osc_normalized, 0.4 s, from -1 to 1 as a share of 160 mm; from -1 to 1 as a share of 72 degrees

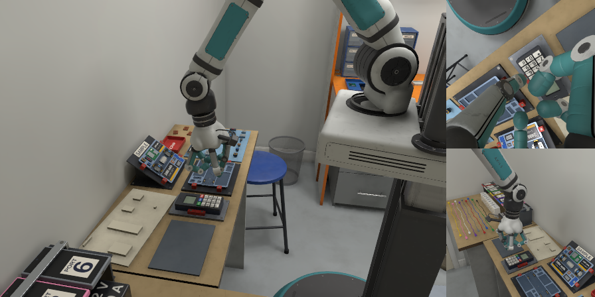R 423 182 125, -20 -4 -98, 96 20 -21, 21, tips 0 0 147, 25 -9 109, 16 22 108, -16 22 109, -25 -9 108. Base. Camera 86 924 637, 35 -81 -47, -92 -40 0

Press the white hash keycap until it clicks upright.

[-0.077, 0.206, 0.230, 0.036, -0.144, 0.000, 0.74, 0.000, 0.000, 0.000, 0.000, 0.000, 0.000, 0.000, 0.000, 0.000, 0.000, 0.000, 0.000, 0.000, 0.000, 0.000, 0.000, 0.000, 0.000]
